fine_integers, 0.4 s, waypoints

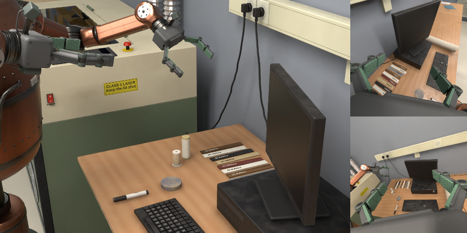R 474 -103 675, 54 81 -25, 83 -56 -2, 138. L 533 508 451, 77 -28 -58, -47 -86 -21, 138. Camera 983 -1059 994, -29 86 -41, 95 31 -3
47421,-10272,67544,-18654,-9783,-14311,13799,53309,50823,45077,26217,-8294,14218,13797

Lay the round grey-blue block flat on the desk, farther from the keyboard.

47369,-10278,68153,-18647,-9782,-14313,13797,53330,50839,45194,26222,-8293,14222,13800
